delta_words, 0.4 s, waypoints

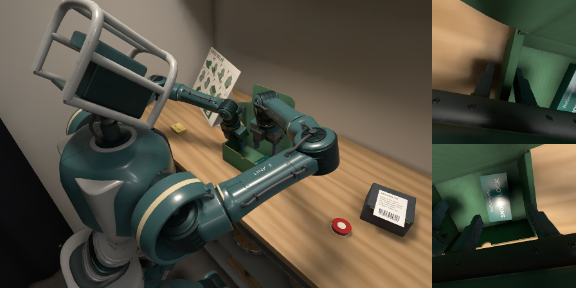R 165 579 722, 8 99 7, 66 0 -75, 74. L 79 653 858, 23 95 22, 67 0 -74, 31. Base. Camera 687, -2 60 80, 100 3 0

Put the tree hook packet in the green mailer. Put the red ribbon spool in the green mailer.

R right 70 up 10 near 89 cw 5 open 4 L left 37 up 73 near 3 tipnear 1 ccw 8 open 17 B500500500
